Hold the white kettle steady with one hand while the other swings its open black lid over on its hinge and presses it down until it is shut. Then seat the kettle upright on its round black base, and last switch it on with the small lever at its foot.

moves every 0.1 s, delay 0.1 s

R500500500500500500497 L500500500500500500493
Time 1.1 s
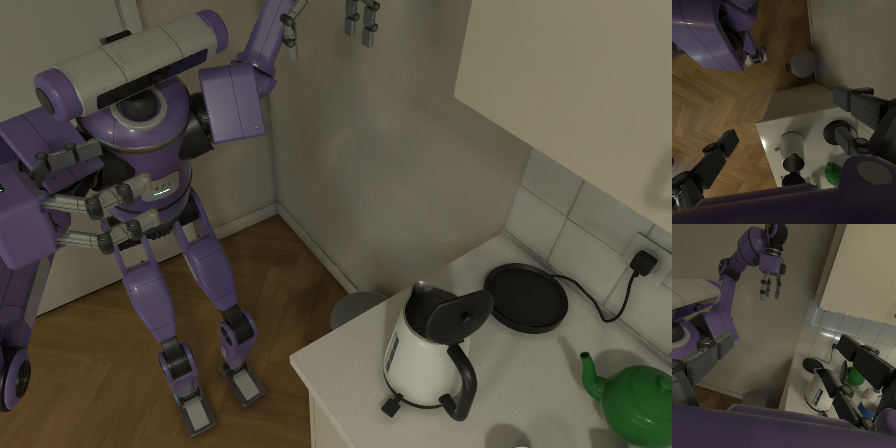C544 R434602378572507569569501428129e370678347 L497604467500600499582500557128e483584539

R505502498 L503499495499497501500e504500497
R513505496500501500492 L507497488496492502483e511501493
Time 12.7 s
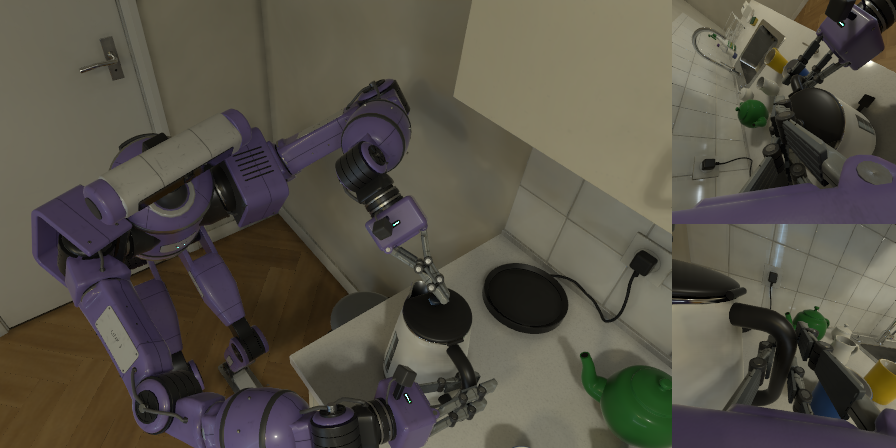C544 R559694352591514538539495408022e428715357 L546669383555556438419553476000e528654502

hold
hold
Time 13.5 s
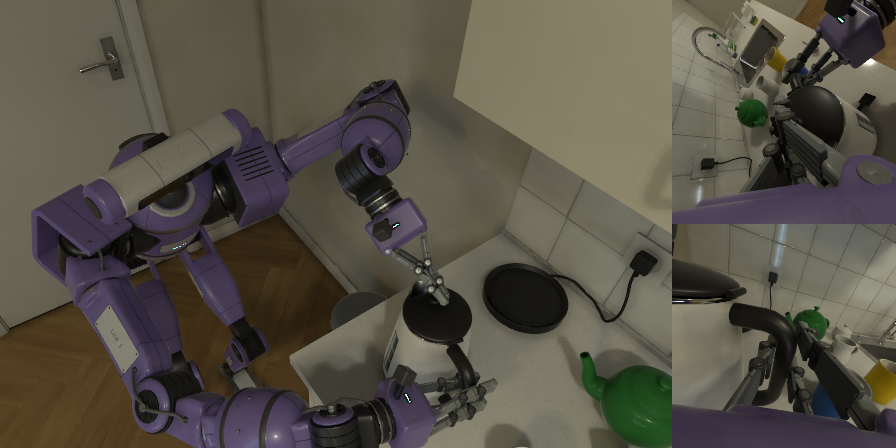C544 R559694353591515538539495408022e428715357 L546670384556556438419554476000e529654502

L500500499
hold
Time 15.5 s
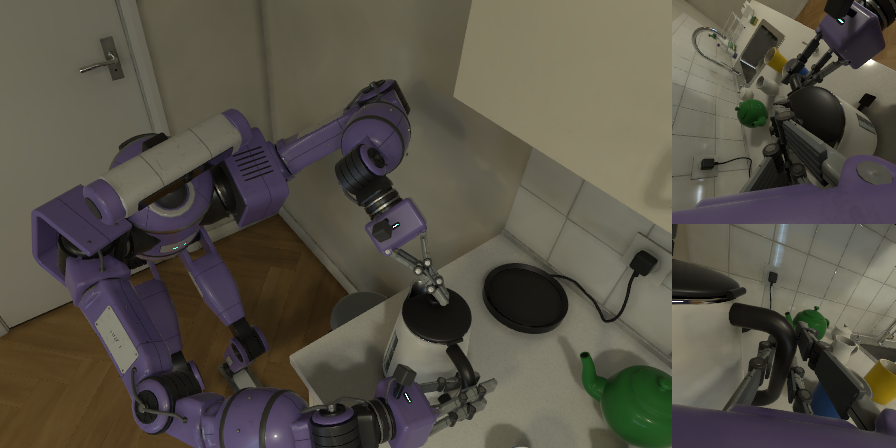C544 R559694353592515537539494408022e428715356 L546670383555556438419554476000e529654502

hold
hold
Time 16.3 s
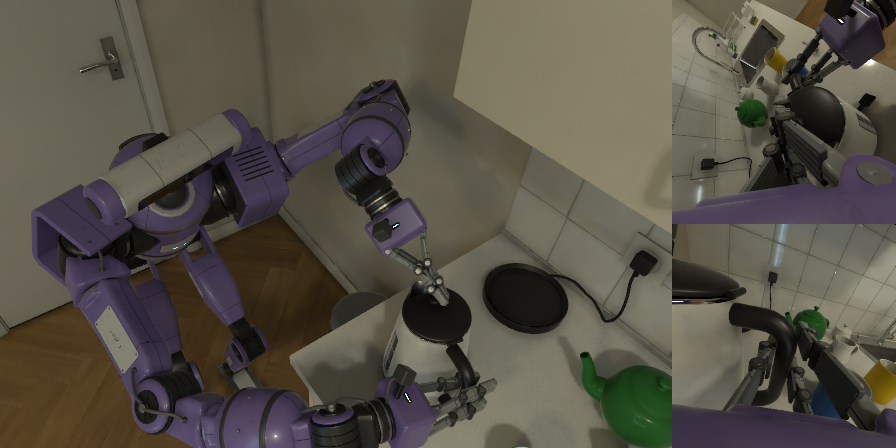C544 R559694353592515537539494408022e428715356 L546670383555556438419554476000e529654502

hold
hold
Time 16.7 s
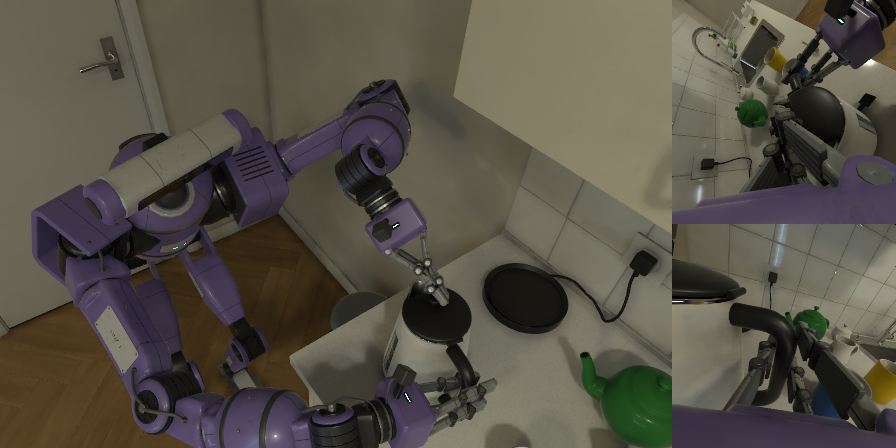C544 R559694353592515537539494408022e428715356 L546670383555556438419554476000e529654502

hold
hold
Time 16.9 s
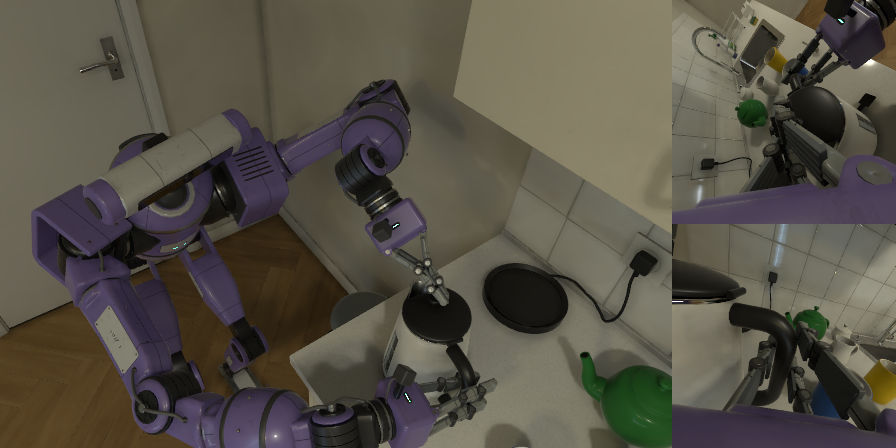C544 R559694353592515537539494408022e428715356 L546670383555556438419554476000e529654502

hold
hold
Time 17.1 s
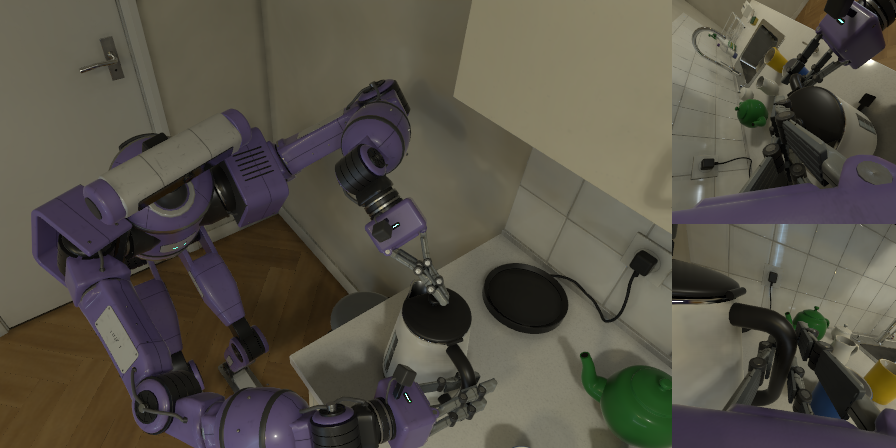C544 R559694353592515537539494408022e428715356 L546670383555556438419554476000e529654502

hold
hold
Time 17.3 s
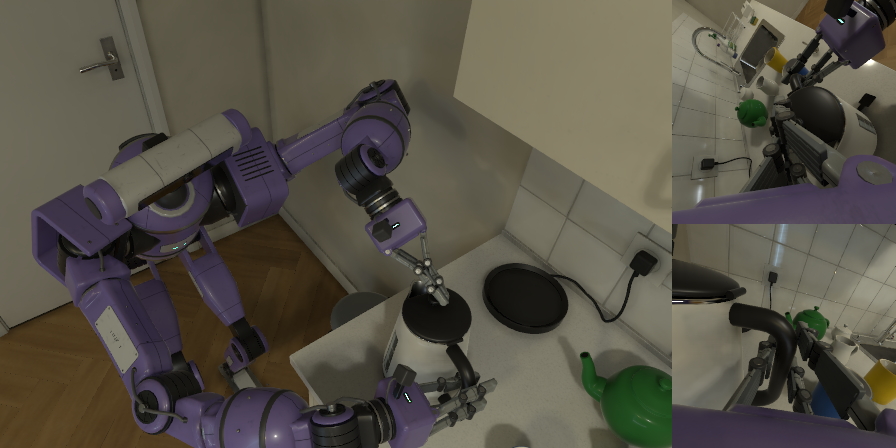C544 R559694353592515537539494408022e428715356 L546670383555556438419554476000e529654502

hold
hold
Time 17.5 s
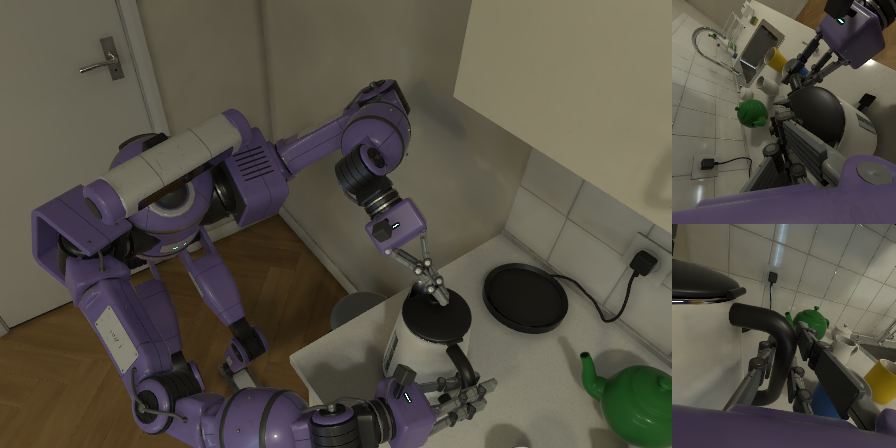C544 R559694353592515537539494408022e428715356 L546670383555556438419554476000e529654502

hold
hold
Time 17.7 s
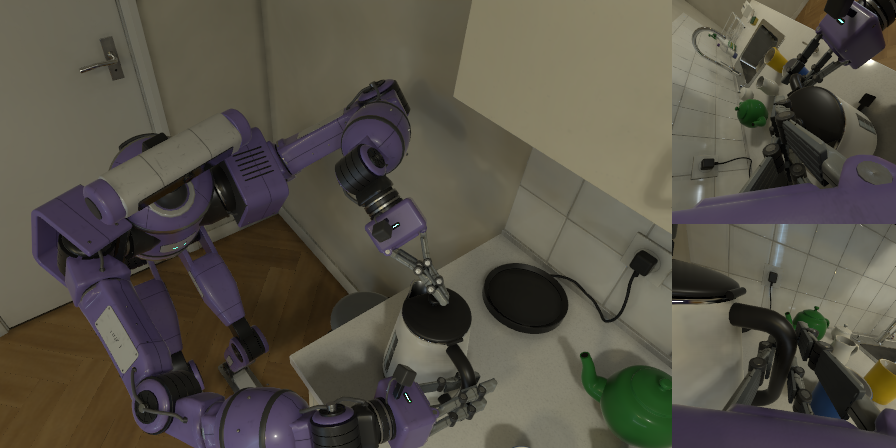C544 R559694353592515537539494408022e428715356 L546670383555556438419554476000e529654502

hold
hold
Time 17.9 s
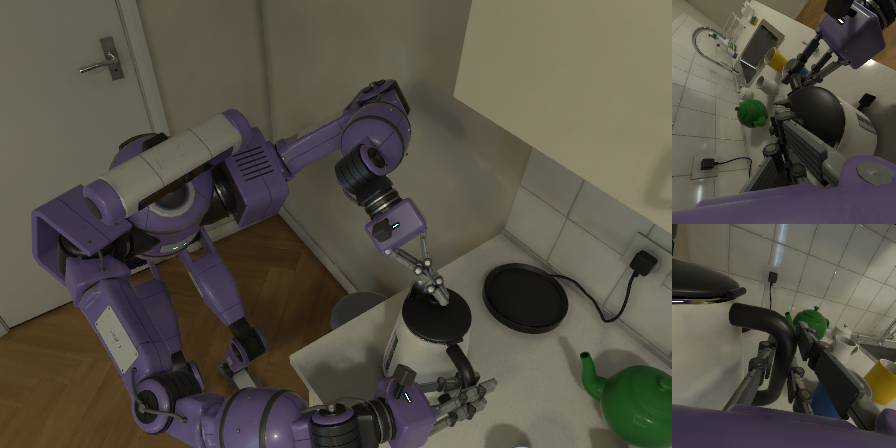C544 R559694353592515537539494408022e428715356 L546670383555556438419554476000e529654502

hold
hold
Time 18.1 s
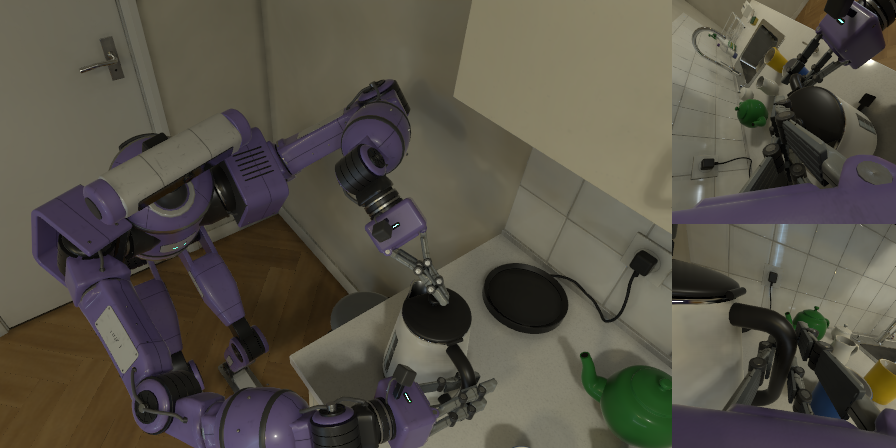C544 R559694353592515537539494408022e428715356 L546670383555556438419554476000e529654502

R500497499503500501500 L498489502501500501500
R500493500507500503500 L496476505501500501510
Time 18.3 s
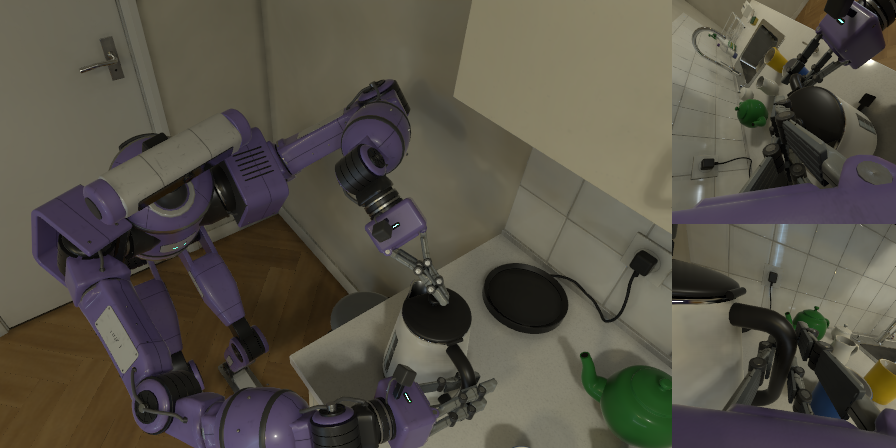C544 R559694352592515538539495408022e428715356 L546668384555556438419553476000e528653502

R501485501511500504500 L493465509500500500508
R502475503514501504500 L490459514500500499524
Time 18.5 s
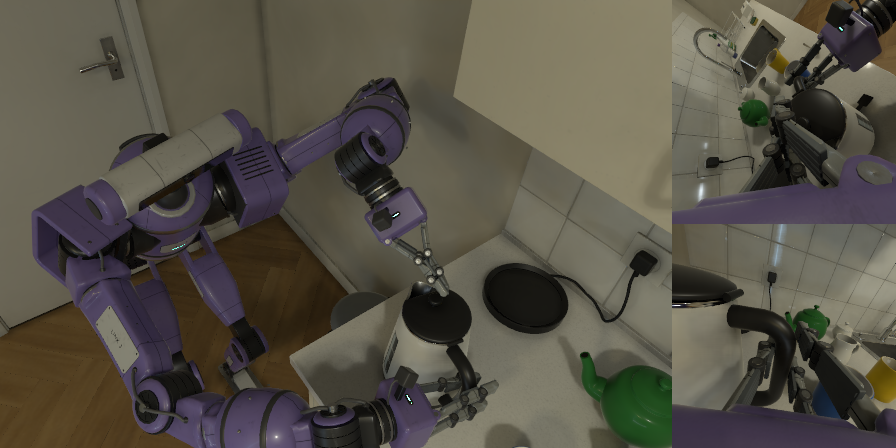C544 R559693352591515538539501408026e429713357 L545661385555557438419553476000e527652502

R504469506512502503500 L486458520
R506469509509502503500 L482461524500500500540
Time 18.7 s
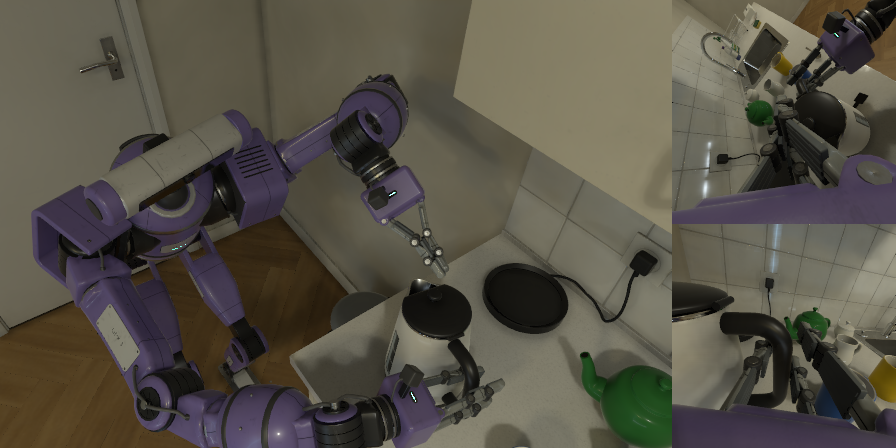C544 R560687353592514538537508407030e430710357 L542652390555556438419554477009e526650503

R510472511507503503500 L481463527500500500538
R513479512505505502500 L481465528500500500540
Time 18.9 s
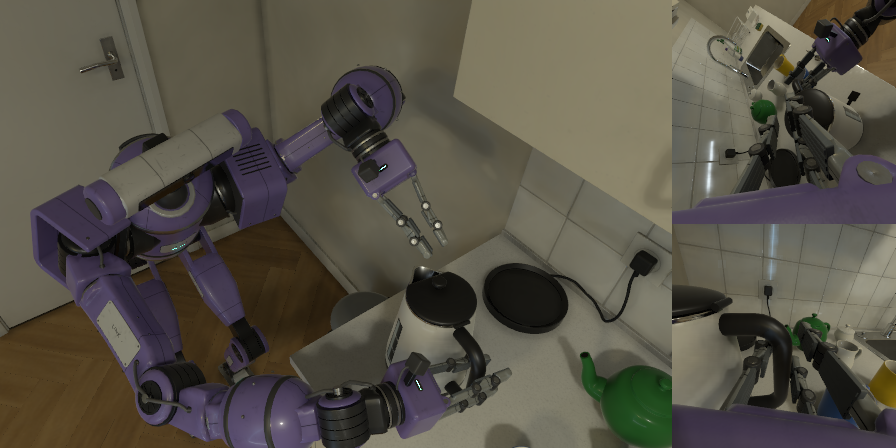C544 R563682355592514537535510407030e432706358 L538643395555556438419554477035e525649505

R516487515505506501500 L481465528500499500535
R519493517505507501500 L480465527500499500536
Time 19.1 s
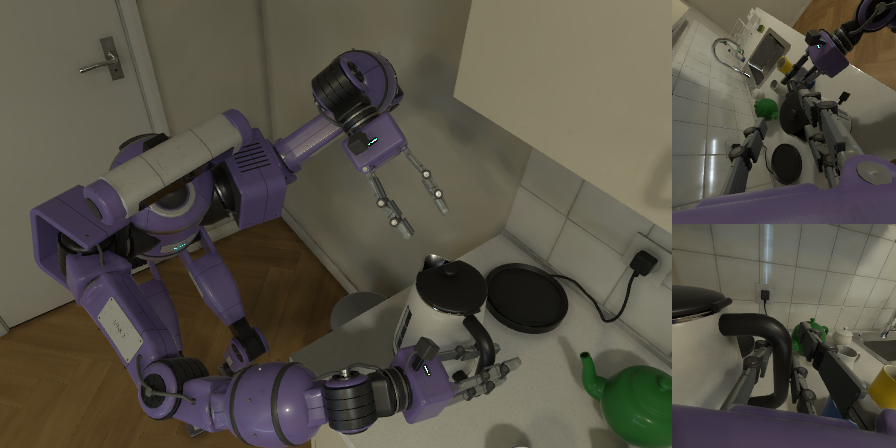C544 R566679358594514532531510405030e434705359 L534636402555556438419553476068e523647507

R522495520505508501500 L480467527e494492501
R521496520504508501500 L482470525
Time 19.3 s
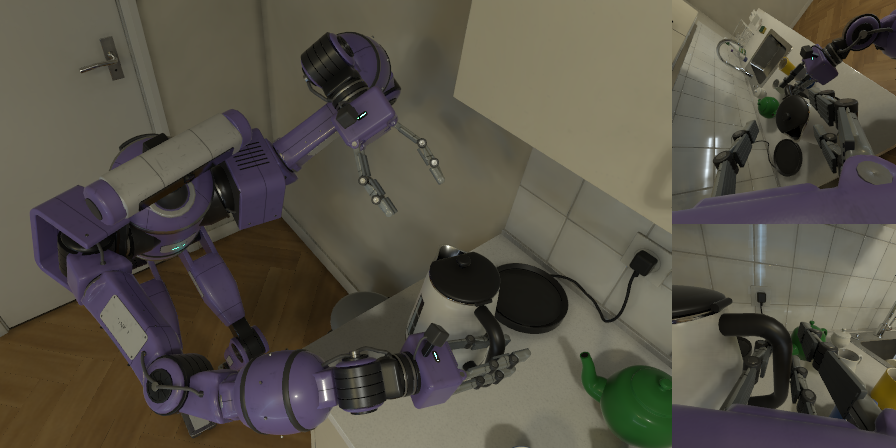C544 R572679362596513526525510404030e436703360 L529628408555556438419553476090e522645507

R513496515e503485502 L490482515
Re495479494
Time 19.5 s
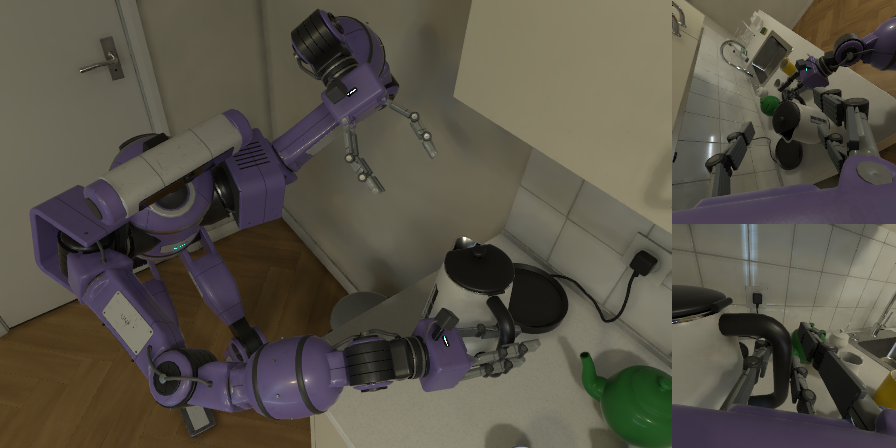C544 R575679366596513523522510403030e437703361 L527624411555556438419553476090e521644507

Re492477491 L498500499
Re492477493
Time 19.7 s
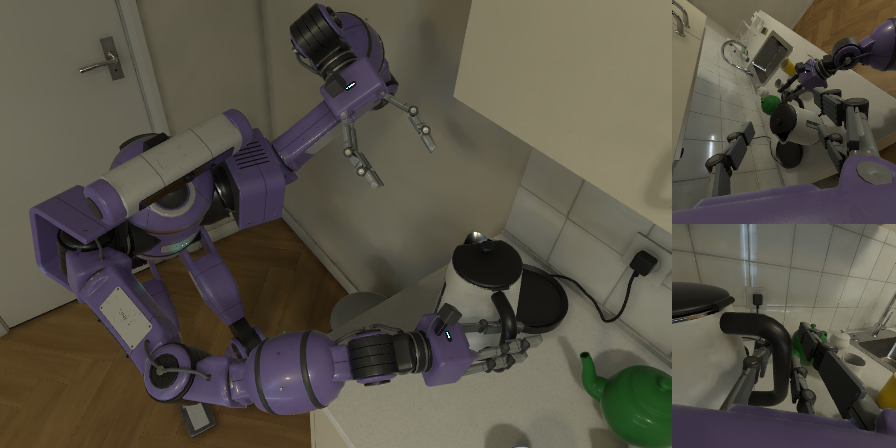C544 R575679366596513523522510403030e435696359 L527624411555556439419553476090e521644507

Re492475494
Re494476496
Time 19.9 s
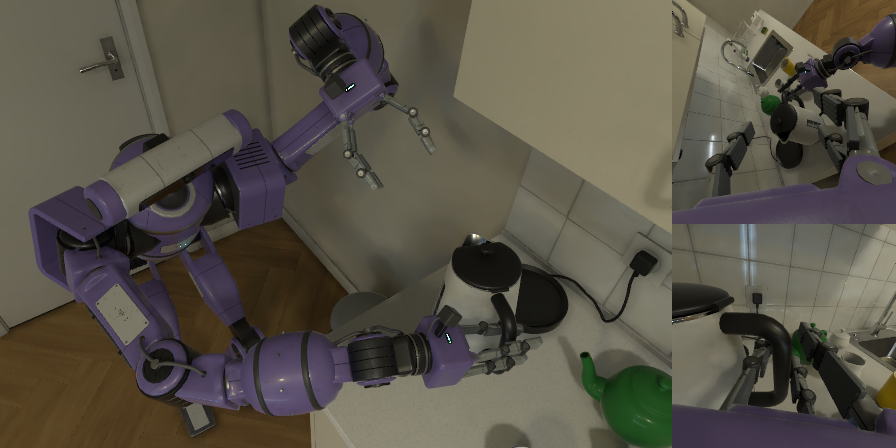C544 R575679366596513523522510403030e434691358 L527624411555556439419553476090e521643507

R498497499505501502500e496479498 L499499501
Re496479499
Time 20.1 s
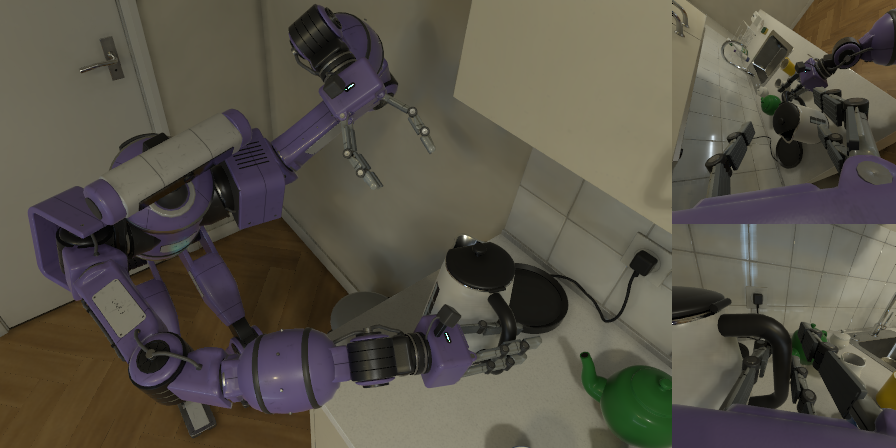C544 R575679366596513523522510403031e433687357 L527624411555556439419553476090e521643507

Re497479500
R499497500e499480502
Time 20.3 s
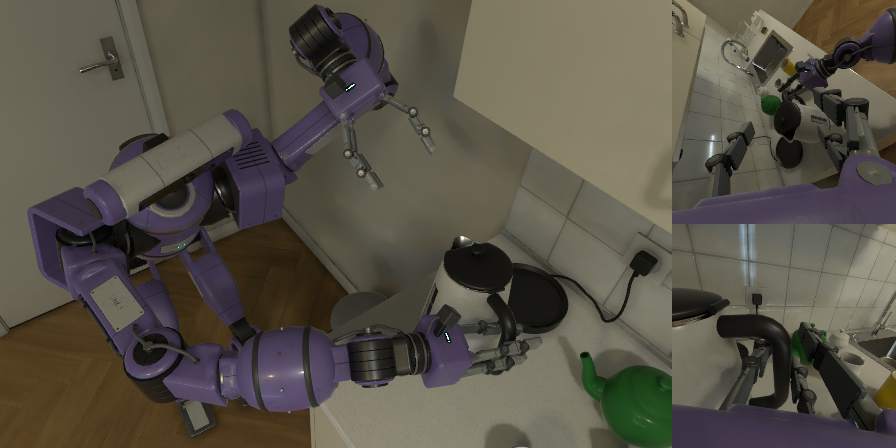C544 R575679366597513523521510403031e432683357 L527624411555556439419553476090e521644507

R499496500e500480503
Re500482503
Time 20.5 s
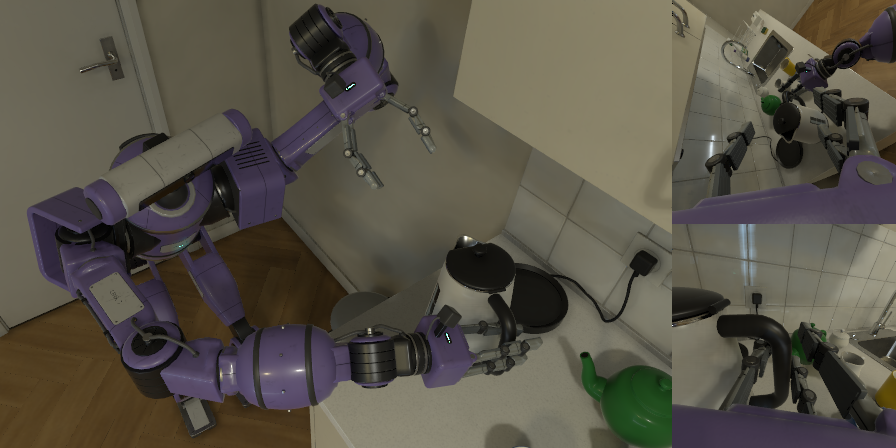C544 R575679366597513522521510403031e432679358 L527623411555556439419553476090e521643507

Re498487502
Re499485503
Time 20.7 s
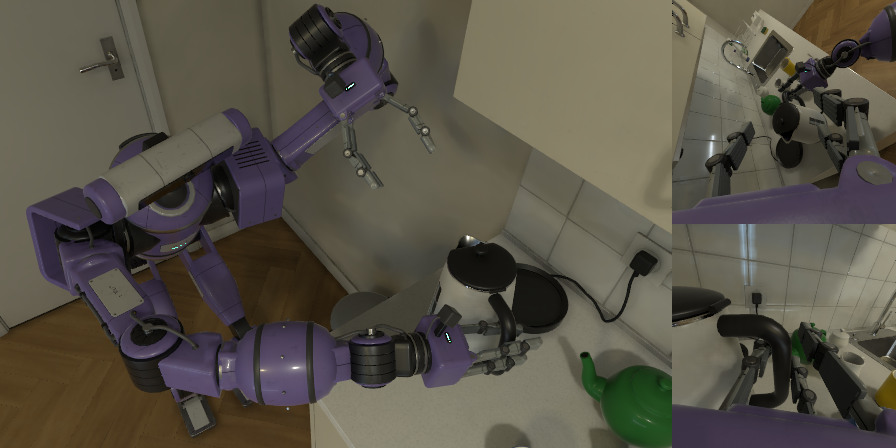C544 R575679366597513522521510403031e431676358 L527624411555556439419553476090e521644507

Re500486504 Le500499501
Re500487504 Le500499502
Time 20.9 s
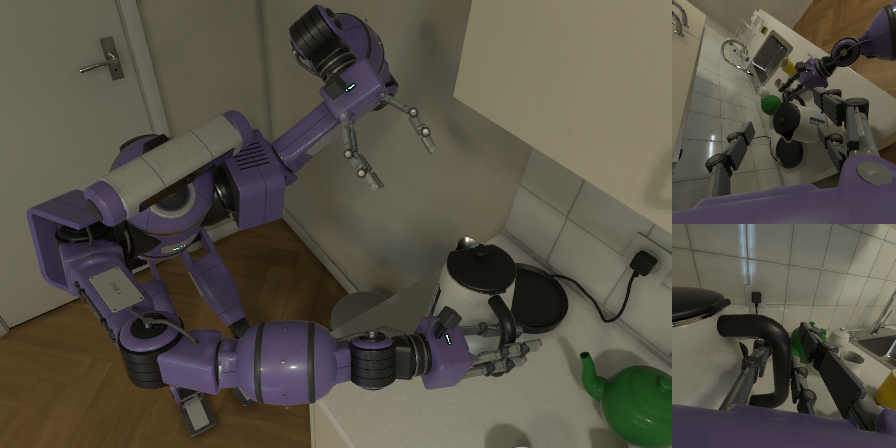C544 R575679366597514522521510403031e431675358 L527623411555556439419553476090e521644507

Re501488504 Le500501502
Re502487505 L499500500
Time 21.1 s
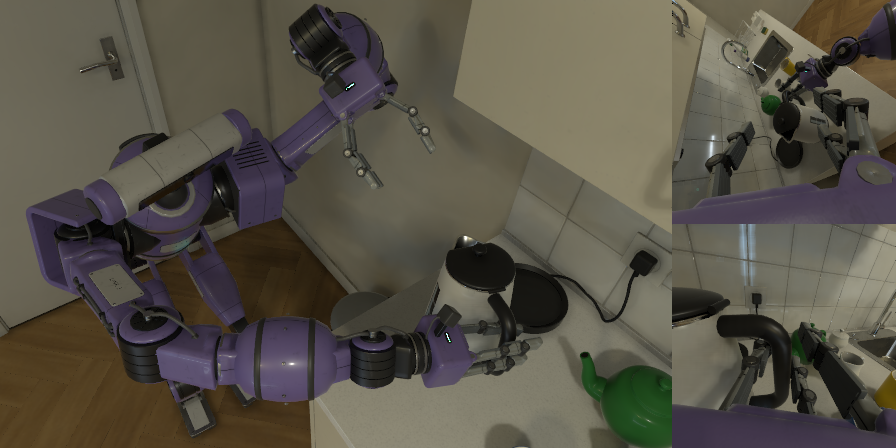C544 R575679366597514522521510403031e431671359 L527624412555556438419553476090e521643507

Re501487505
Re501488505
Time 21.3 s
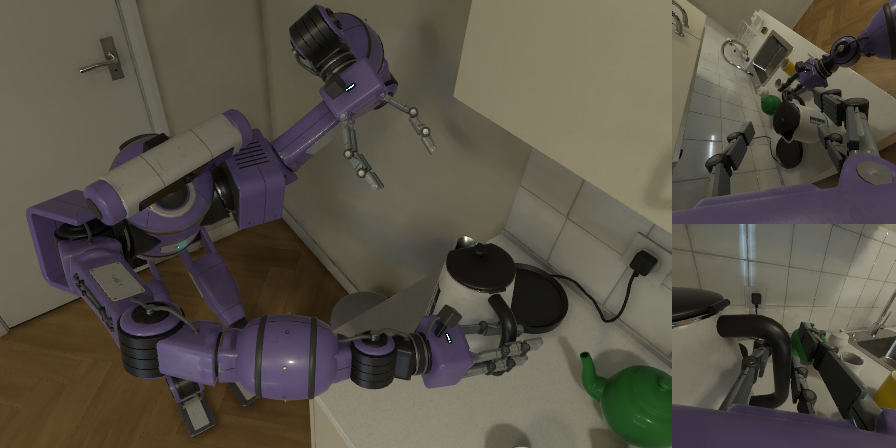C544 R575679366597514522521510403031e431670360 L527624411555556439419553476090e520643507

Re500486506
Re502487506
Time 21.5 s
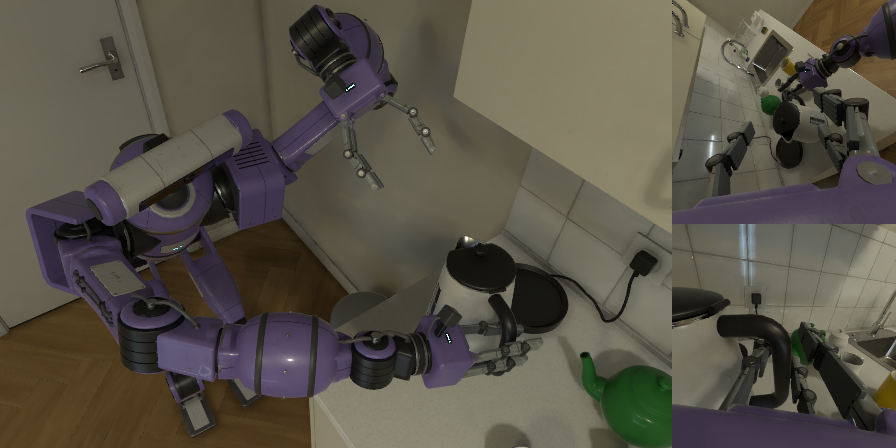C544 R575679366597514522521510403031e431668361 L527624411555556439419553476090e520643507

Re501486507
Re501484509
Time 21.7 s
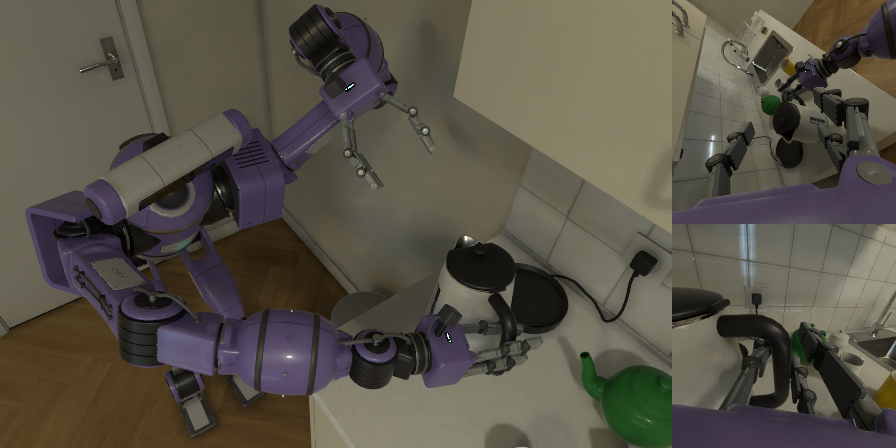C544 R575679366596514522521510403031e432664362 L527624411555556439419553476090e520643507

R504496506505502501500e506487511 L497496503500500500510
R517496517505506501500e515494517 L493489509
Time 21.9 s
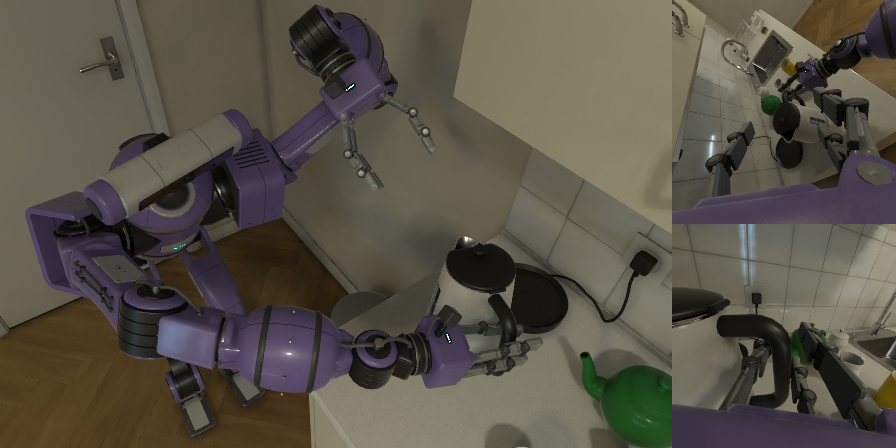C544 R576679366597514521520510403031e433662364 L527623412555557439419553476090e520643507

R527496527505510501500e522499523 L492488511
R530497531506511501500e525502527 L496493507
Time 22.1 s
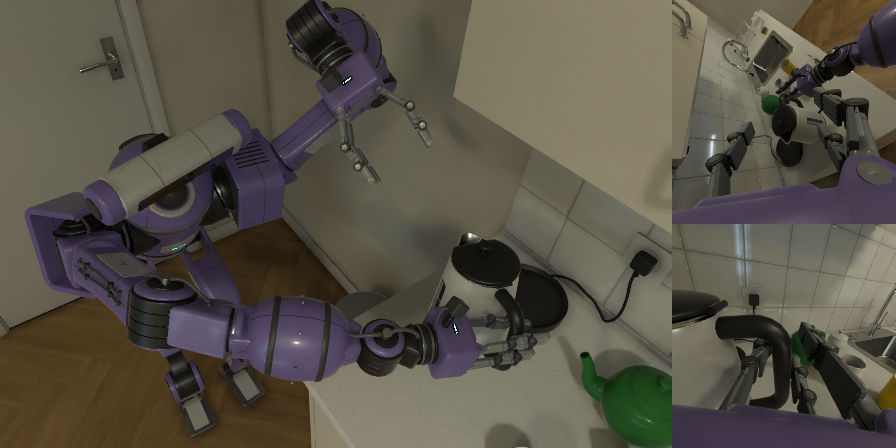C544 R581679370598513517516509402031e435662367 L525621413555556439419553476090e520642508

R528497530506511501500
R526498527505510501500
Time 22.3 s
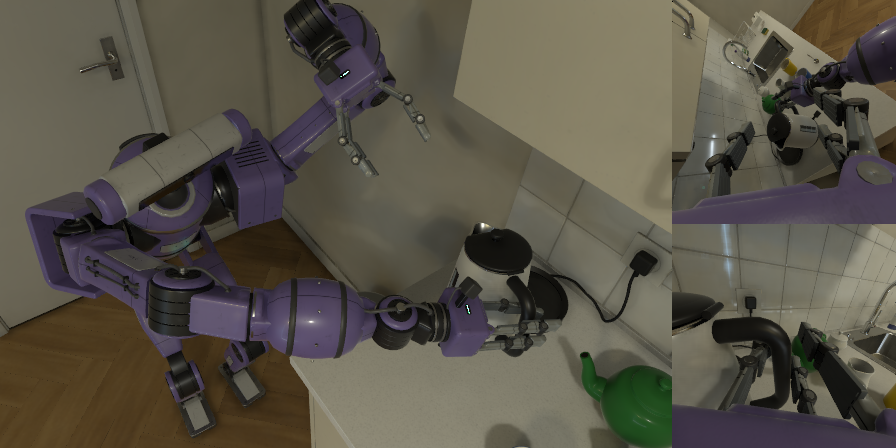C544 R589679378599513507505510401031e444664375 L525620414555557439419553476090e519642508

R523497525505509500500
R519496523505508500500
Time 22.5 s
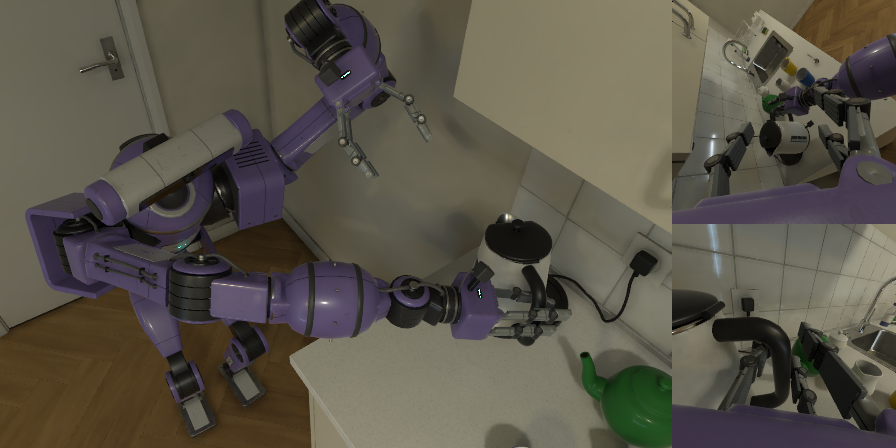C544 R595679383599513500498510400031e449664383 L525620414555557439419553476100e519642508

R516498520505506500500e519505530
R514500517505505500500e517509527
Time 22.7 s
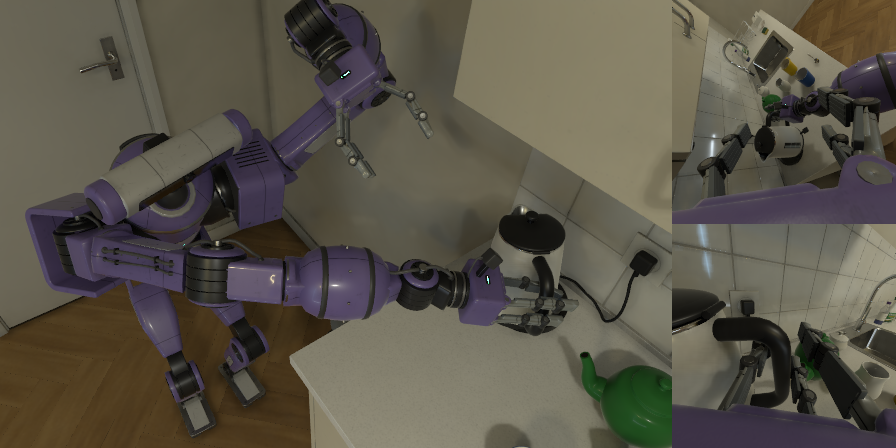C544 R599679388599513495493509401031e454665391 L525620414555557439419553476100e519642508

R511504513506505500500e514508525
R509505511505504499500e510508521
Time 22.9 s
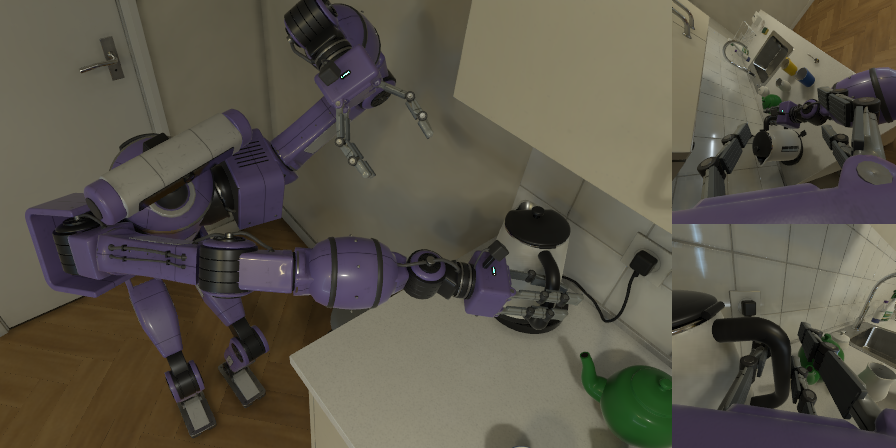C544 R602681391599514491490510401031e457668397 L525620414555557439419553476100e519642508

R505504508505503499500
R502503505
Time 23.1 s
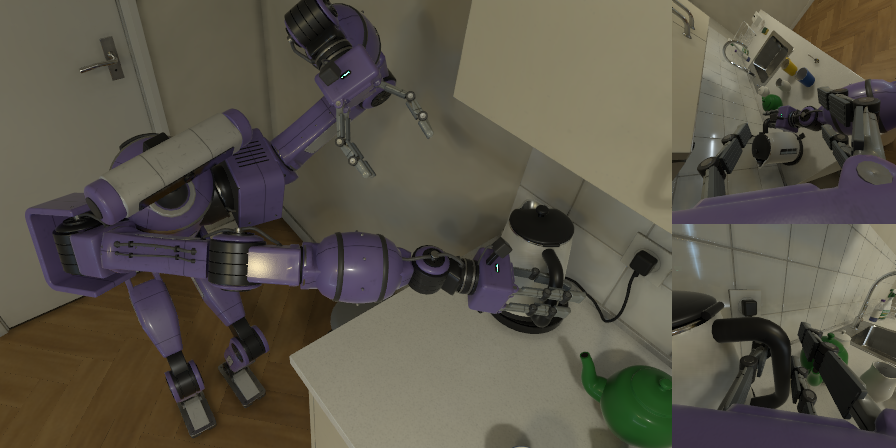C544 R604683393599513489488510401031e459670400 L525620414555556439419553476100e519642508

R500500502505501500500
hold
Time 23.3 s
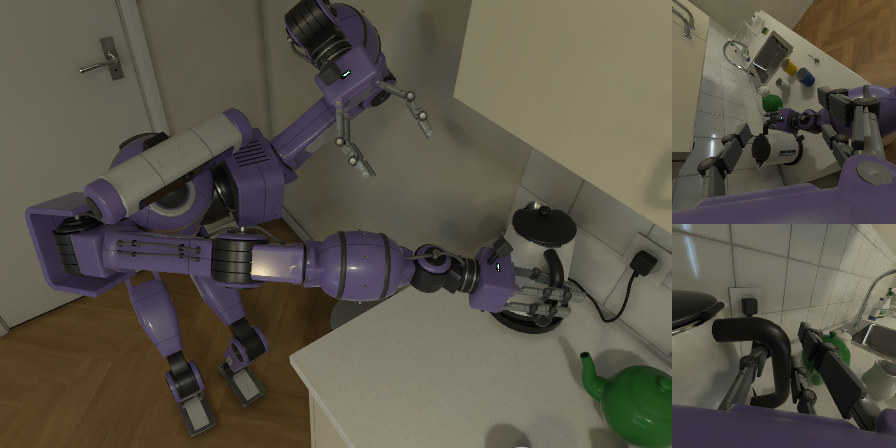C544 R605684394598513488487510401031e460671402 L525620414555557439419553476100e519642508

hold
R497496500507500500500
